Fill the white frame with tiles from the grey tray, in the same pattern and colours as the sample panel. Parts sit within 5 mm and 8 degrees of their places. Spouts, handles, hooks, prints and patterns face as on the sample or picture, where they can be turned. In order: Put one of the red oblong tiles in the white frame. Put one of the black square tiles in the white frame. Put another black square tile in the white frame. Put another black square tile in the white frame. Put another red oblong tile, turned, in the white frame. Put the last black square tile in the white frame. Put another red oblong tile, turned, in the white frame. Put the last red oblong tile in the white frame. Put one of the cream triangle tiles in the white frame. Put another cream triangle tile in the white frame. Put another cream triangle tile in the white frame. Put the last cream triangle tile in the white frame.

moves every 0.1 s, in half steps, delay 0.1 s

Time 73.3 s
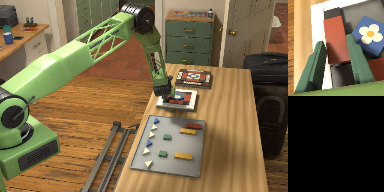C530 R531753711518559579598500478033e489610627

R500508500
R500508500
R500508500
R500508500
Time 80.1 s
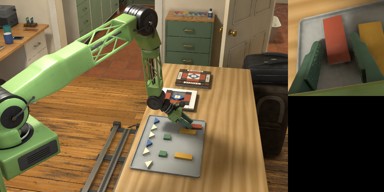C530 R561761637579560488484500401045e492610624

R500498500500500500484
hold
hold
hold
hold
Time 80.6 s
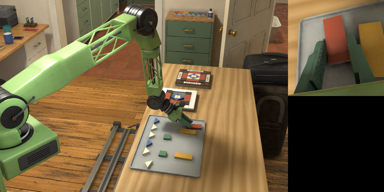C530 R561761637579560488484500401034e492610624

hold
R500500500500500500495
hold
hold
hold
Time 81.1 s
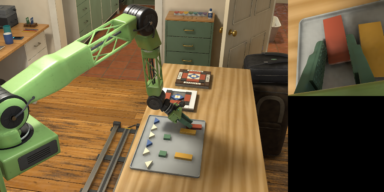C530 R561761637579560488484500401033e492610624

hold
R500482500
R498462506
R494450538
R488452575500502500500
R484462605
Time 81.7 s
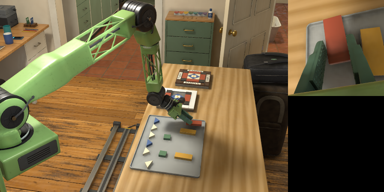C530 R561753642579561488484501401033e487603626

R483470617498502498500
R481478623500502498500
R479484625500504500500
R481488625
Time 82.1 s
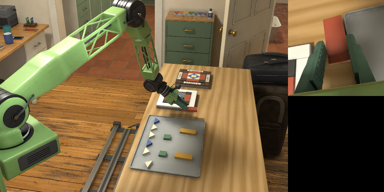C530 R557747667579560486482500402033e475606637

R483492627
R481494627502502498500
R481500625
R481506623500502498500
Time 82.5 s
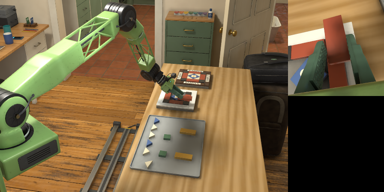C530 R553745695578560483479500402033e465617646

R483512617500502500500
R486518599
R490522577
R495526548502500498500
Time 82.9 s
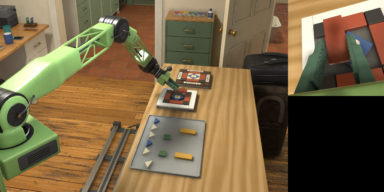C530 R549748718577561482478499402033e458636653

R498526528
R499516510
hold
hold
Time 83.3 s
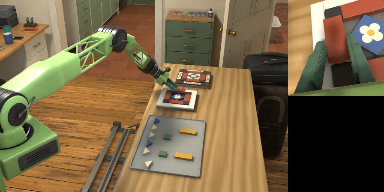C530 R548753724578560482478500403033e456643654

hold
hold
R502500500
R502502500
R502506498
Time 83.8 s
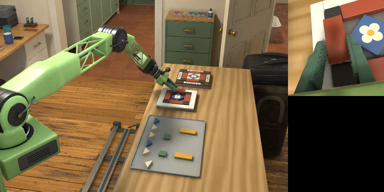C530 R548753723578560482478500403033e457643654

R502506498
R502508500
R500508502
R500508500
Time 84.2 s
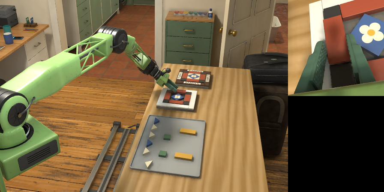C530 R549754723578560482478500403033e457645654

R500508500
R500510500
R500510502
R500506502
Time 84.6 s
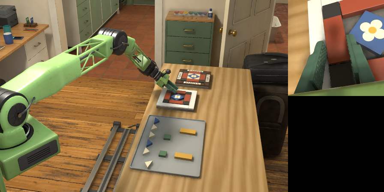C530 R549756723578560482478500403033e457647654

hold
hold
R500502500500500500510
R500502500500500500505
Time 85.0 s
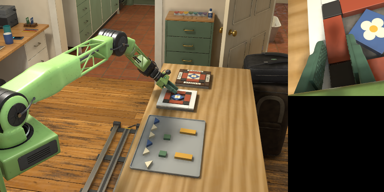C530 R549757724578560482478500403034e457647654

R500502500
hold
hold
hold
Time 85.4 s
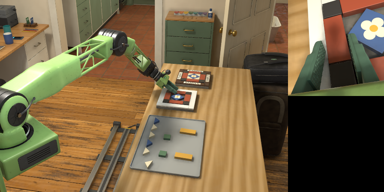C530 R549757724578560483478501402038e457647654

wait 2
R500484498
R498466492500502502500
R486452463503518510500
R472454428505536520500
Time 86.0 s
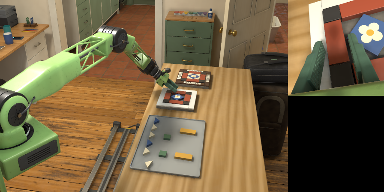C530 R547751720575562479473501404038e457639654

R462466400510550527500
R453478384516556529500
R449488381518560529500
R449490379520560529500
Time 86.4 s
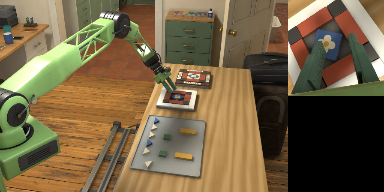C530 R538745697550578462438501421038e463618648

R447496381524560527500
R447498381527562522500
R445502385529562520500
R446506389529560518500
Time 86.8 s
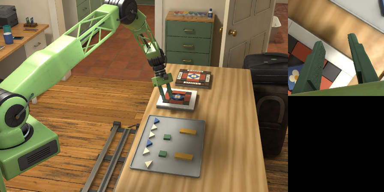C530 R527745672519591464410502455038e472597635

R448510391531560514500
R448512395533560510500
R450516397532558506500
R454520402532556502500
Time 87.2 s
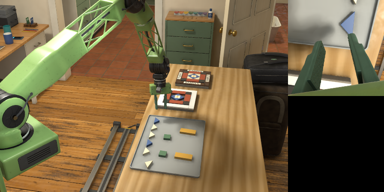C530 R516748649501599483400501497038e481582621

R463524418526548499500
R474526435520538499500
R482530459514524499500
R493526476506512500500
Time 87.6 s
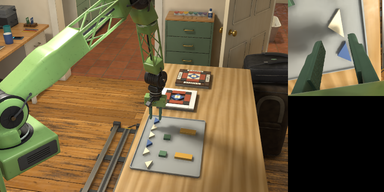C530 R510754635500600499403500526038e487579613

R496516492502504500500
hold
hold
hold
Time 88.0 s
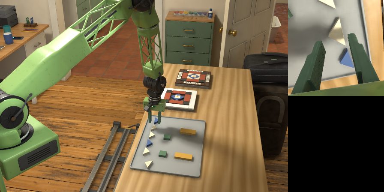C530 R509756634500600500404500528038e488580613

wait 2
R500498500
Re498500498
Re496502496
Re494502494
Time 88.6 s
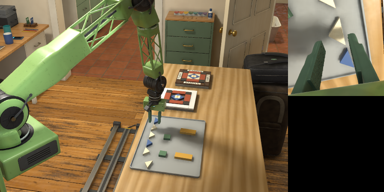C530 R509755634500600500404500528038e488580613

Re494502494
Re494502494
Re494502492
Re492502492
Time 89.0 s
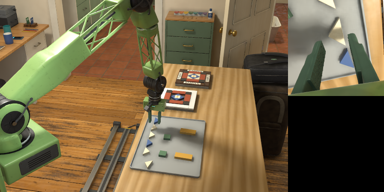C530 R509755634500600500404500528038e487581611

R500498500e491502490
Re489504491
Re489504489
Re487504489
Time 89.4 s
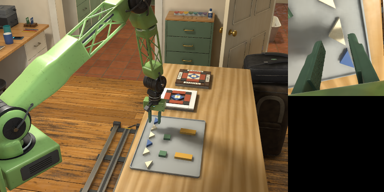C530 R509755634500600500404500528038e484582609

Re487506487
Re485506487
Re485506485
Re485508485
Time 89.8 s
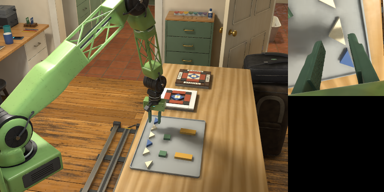C530 R509755634500600500404500528038e481583606

Re485508485
Re485508485
Re485508485
Re485508485
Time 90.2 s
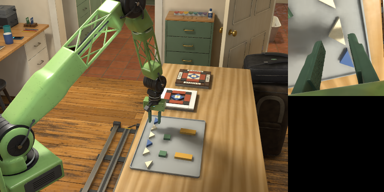C530 R509755634500600500404500528038e478585603

Re485510485
Re483510485
Re483510485
Re485510485
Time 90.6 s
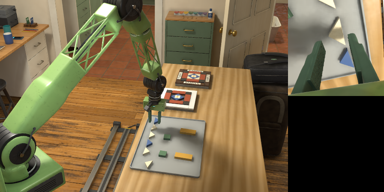C530 R509755634500600500404500528038e475587600

Re485510485
Re485512485
Re483512485
R500500500e483512485
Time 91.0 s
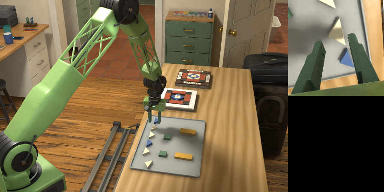C530 R509755634500600500404500528038e471589596

Re485514485
Re483514485
Re483514483
Re483516483
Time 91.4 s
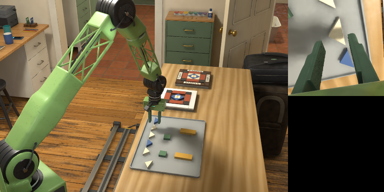C530 R509755634500600500404500528038e468592593

R500500500e483516483
Re485514487
Re489512489
Re491510490
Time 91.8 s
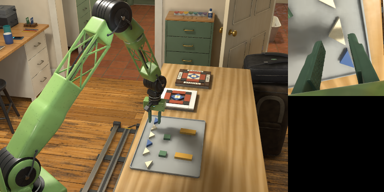C530 R509755634500600500404500528038e464595590

Re494510492
Re494508494
R500502500e494508494
Re496506496
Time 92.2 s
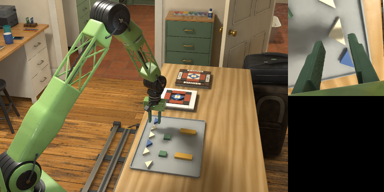C530 R509755634500600500404500528038e463597588

hold
hold
hold
hold
hold
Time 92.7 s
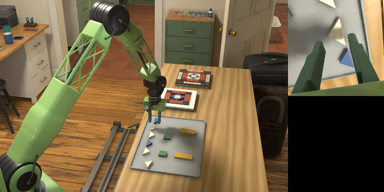C530 R509755634500600500404500528038e463597588

R500508500
R500514500
R500516500
R498512500
R500508500
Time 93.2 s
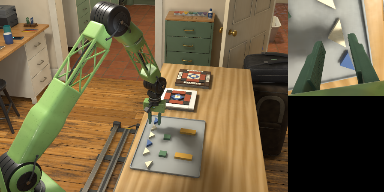C530 R509758634500600500404500528038e464598589

hold
hold
hold
R500508498
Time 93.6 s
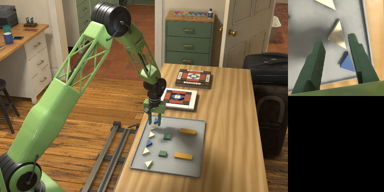C530 R509759634500600500404500528038e464599589

R500514498500502500500
R500520498
R500520498
R500518500
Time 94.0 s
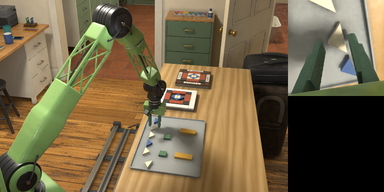C530 R509762634500600500404500528038e466601590

R502512500
R500506500
R500502500
R500500502500500500484
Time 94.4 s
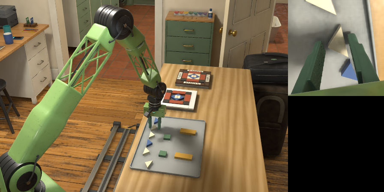C530 R509764634500600500404500528038e466602591

hold
hold
hold
hold
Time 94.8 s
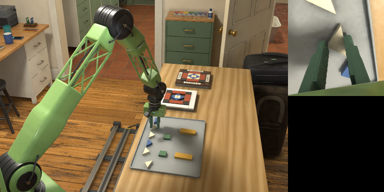C530 R509764634500600500404500528026e466602591

hold
R500484500
R502466504500502500500
R515454525500508500500
R533456550500516500500
R550464575500524500500
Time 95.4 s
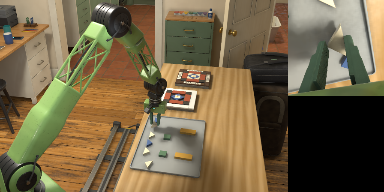C530 R512756637500600500405500532026e464599590

R559472589500528500500
R562480597500530500500
R564484596500530500500
R564488598502530498500
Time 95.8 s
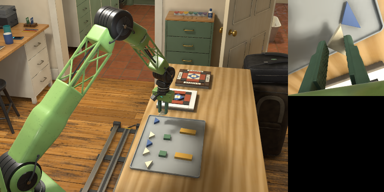C530 R524751657499600499414500552026e468609598

R564496599502532498500
R564498598502532500500
R566502596502530500500
R562506595502530498500
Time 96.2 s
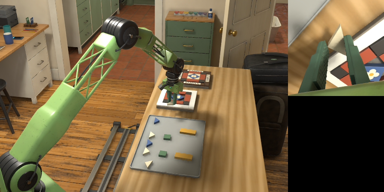C530 R538749678499600500429500570026e474625608

R557512589500528498500
R548520573500524500500
R539524556502518500500
R524524535502510498500
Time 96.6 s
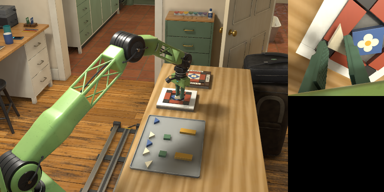C530 R550752695499600499444500583026e480644618

R513524519502506498500
R504514508
R502504502500500500500
hold
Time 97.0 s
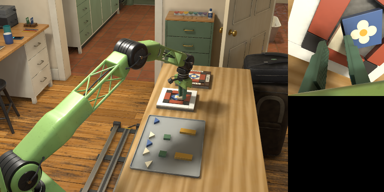C530 R552756699500600500447500585026e481648619

hold
hold
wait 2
R498502500
R498504500
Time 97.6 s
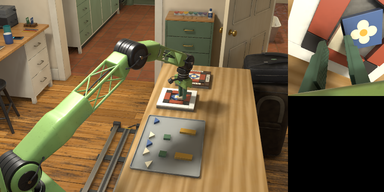C530 R552756699500600500447500585026e481648619

R500506500
R500508498
R500510500
R500508500
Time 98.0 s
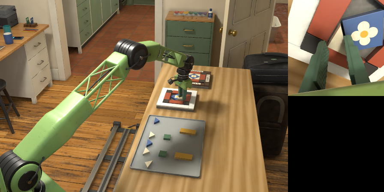C530 R552757699500600500447500585026e481649620

R500508500
R500506500
R500504500
R500502500
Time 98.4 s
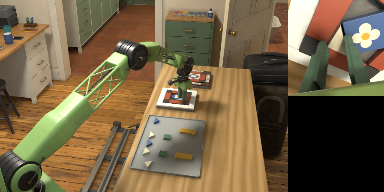C530 R552759699500600500447500585026e481650620

hold
hold
R500500500500500500510
R500500500500500500504
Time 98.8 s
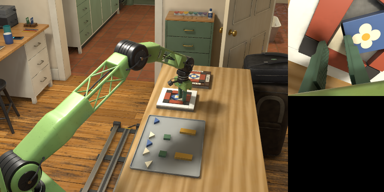C530 R552759699500600500447500585029e481650620

hold
hold
hold
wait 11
R500482500
